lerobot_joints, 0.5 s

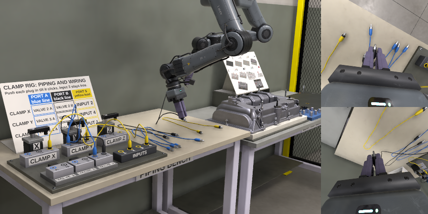R joints -31 29 -31 126 -3 -68 14, 227 -129 220, 25 15 -96, -51 86 0, 12. L joints -34 5 -13 105 -5 -92 13, 125 183 119, -35 3 -93, 9 100 0, 12. Torso joints 773. Base. Camera -476 1739 537, 40 -89 -22, -91 -42 2
{"right_j1.pos": -31.2, "right_j2.pos": 28.6, "right_j3.pos": -31.3, "right_j4.pos": 126.3, "right_j5.pos": -3.2, "right_j6.pos": -68.5, "right_j7.pos": 14.4, "right_grip.pos": 13, "left_j1.pos": -33.7, "left_j2.pos": 4.6, "left_j3.pos": -12.8, "left_j4.pos": 105.4, "left_j5.pos": -4.7, "left_j6.pos": -92.2, "left_j7.pos": 13.1, "left_grip.pos": 13, "t1.pos": 773.2, "forward.pos": 0.0, "left.pos": 0.0, "turn_left.pos": 0.0}

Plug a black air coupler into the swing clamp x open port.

{"right_j1.pos": -38.7, "right_j2.pos": 38.5, "right_j3.pos": -32.7, "right_j4.pos": 133.8, "right_j5.pos": 19.1, "right_j6.pos": -64.4, "right_j7.pos": 19.1, "right_grip.pos": 0, "left_j1.pos": -41.7, "left_j2.pos": 14.2, "left_j3.pos": -15.3, "left_j4.pos": 122.8, "left_j5.pos": -2.4, "left_j6.pos": -80.0, "left_j7.pos": 17.4, "left_grip.pos": 0, "t1.pos": 773.2, "forward.pos": 0.0, "left.pos": 0.1, "turn_left.pos": 0.0}
